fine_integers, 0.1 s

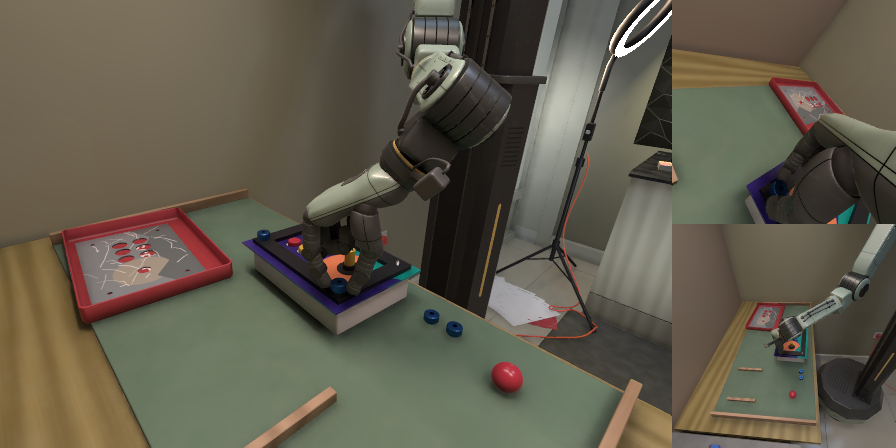R 397 451 893, -1 0 -100, 80 -60 0, 10, tips 20 36 149, 21 76 150, 9 54 76, -13 52 68. Base. Camera 525 861 1166, -26 -87 -41, -96 27 3
39720,45148,89322,28120,13977,-114,988,2030,3597,14857,2117,7608,15009,859,5381,7617,-1345,5211,6764,0,0,0

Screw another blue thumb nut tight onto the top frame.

39732,45079,89310,25416,18536,-1,1257,2032,3422,14857,2118,7858,15005,854,5311,7669,-1342,5136,6795,24,-1,0
